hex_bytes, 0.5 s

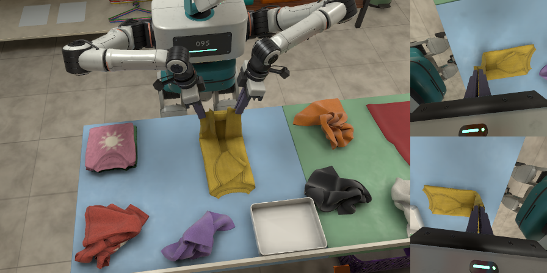R -22 976 827, 23 97 6, -13 -3 99, 5. L 106 976 846, -24 97 1, 11 4 -99, 4. Base. Camera 1115, -1 80 60, 100 1 0

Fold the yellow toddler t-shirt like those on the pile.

7B84CB78E7D57F4803F3780BB3377883E804800FFF800800800
